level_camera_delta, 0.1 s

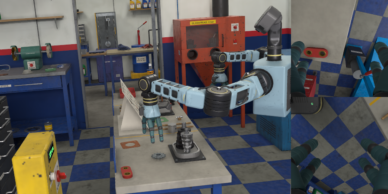R 394 513 2009, 0 100 0, -83 0 55, 66, tips 19 -41 131, 19 41 131, -19 42 131, -19 -41 131. L -4 512 1420, 0 100 0, 27 0 -96, 110, tips 19 63 131, 19 -63 131, -19 -63 131, -19 63 131. Base. Camera 1517, -2 24 97, 100 7 0

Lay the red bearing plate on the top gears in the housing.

R500500500500500500501t500499500i500501500r500499500 L500500500500500500501t500501501i500499500m500500500r500501500 B500499465
